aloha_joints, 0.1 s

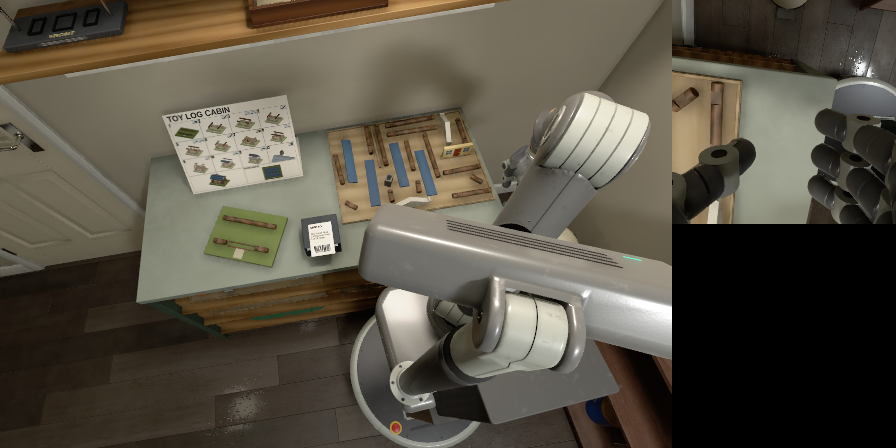R joints 50 17 6 122 -15 48 125, 371 -309 180, 0 0 -100, -100 0 0, 45, tips 0 -35 176, 30 33 178, 0 33 178, -30 33 178. Torso joints 783. Base. Camera -80 263 1137, 45 -4 -89, -22 -97 -7
[0.870, 0.297, 0.098, 2.128, -0.265, 0.836, 2.180, 0.29, 0.000, -0.035, 0.176, 0.030, 0.033, 0.178, 0.000, 0.033, 0.178, -0.030, 0.033, 0.178, 0.783, 0.000, 0.000, 0.000]

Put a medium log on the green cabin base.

[0.874, 0.295, 0.098, 2.130, -0.262, 0.835, 2.174, 0.29, 0.000, -0.035, 0.176, 0.030, 0.033, 0.178, 0.000, 0.033, 0.178, -0.030, 0.033, 0.178, 0.783, 0.003, 0.000, 0.046]
